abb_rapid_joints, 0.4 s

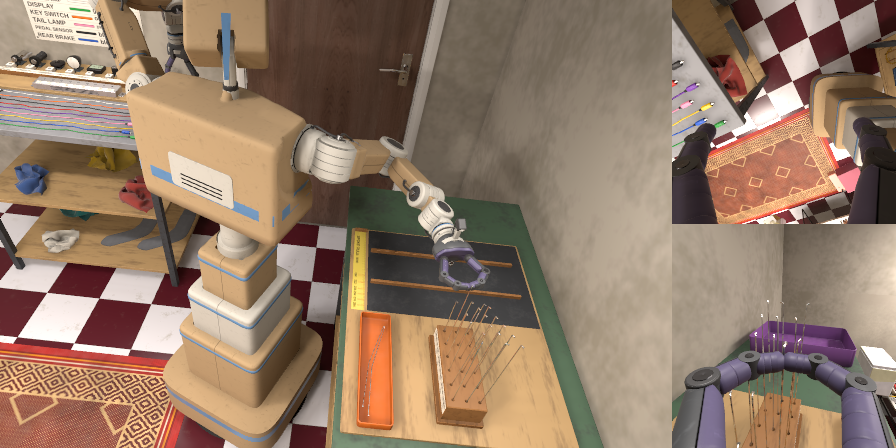R joints 68 5 104 129 8 4 26, -77 -676 289, -80 -60 0, -60 80 0, 0, tips 0 -7 130, 0 6 131. L joints -24 133 19 101 -69 35 -146, 348 468 244, 0 0 -100, -1 -100 0, 126, tips 0 75 146, 0 -74 147. Torso joints 541. Base. Camera -798 -649 1030, 68 28 -68, 46 -88 9
T_ROB_R: MoveAbsJ [67.8,4.9,104.5,129.1,7.9,4.4,25.6], vmax, fine, tool0;
T_ROB_R: g_MoveTo 0.0;
T_ROB_R: Set_thumb [0.0,-6.7,129.7];
T_ROB_R: Set_index [0.0,5.6,130.6];
T_ROB_L: MoveAbsJ [-23.9,133.0,19.1,101.1,-68.9,35.0,-145.8], vmax, fine, tool0;
T_ROB_L: g_MoveTo 126.1;
T_ROB_L: Set_thumb [0.0,74.5,146.0];
T_ROB_L: Set_index [0.0,-74.1,146.5];
Set_torso [541.3];
Set_base [0.0,0.0,0.0];

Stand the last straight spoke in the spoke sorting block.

T_ROB_R: MoveAbsJ [66.4,4.1,106.2,128.0,7.8,5.5,27.9], vmax, fine, tool0;
T_ROB_R: g_MoveTo 0.6;
T_ROB_R: Set_thumb [0.0,-3.5,127.5];
T_ROB_R: Set_index [0.0,0.3,127.7];
Set_base [0.0,-0.1,0.0];
